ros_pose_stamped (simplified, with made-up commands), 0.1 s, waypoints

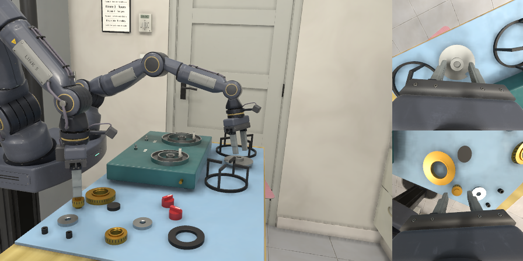R 336 -325 926, 0 0 -100, 52 -85 0, 46. L 719 141 932, 21 -11 -97, -48 -88 0, 54. Base. Camera 763 -989 1274, -18 95 -24, 98 20 5
right_pose: {position: {x: 0.3357, y: -0.3254, z: 0.9260}, orientation: {x: 0.962, y: 0.273, z: 0.000, w: 0.000}}
right_gripper: {position: 0.0465}
left_pose: {position: {x: 0.7186, y: 0.1409, z: 0.9325}, orientation: {x: 0.962, y: -0.244, z: 0.118, w: 0.030}}
left_gripper: {position: 0.0535}
base: {forward: 0.0000, left: 0.0000, turn_left: 0.000}

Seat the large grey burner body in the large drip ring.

right_pose: {position: {x: 0.3357, y: -0.3249, z: 0.9268}, orientation: {x: 0.962, y: 0.273, z: 0.000, w: 0.000}}
left_pose: {position: {x: 0.7179, y: 0.1422, z: 0.9327}, orientation: {x: 0.963, y: -0.243, z: 0.116, w: 0.028}}
base: {forward: -0.0002, left: 0.0004, turn_left: 0.000}
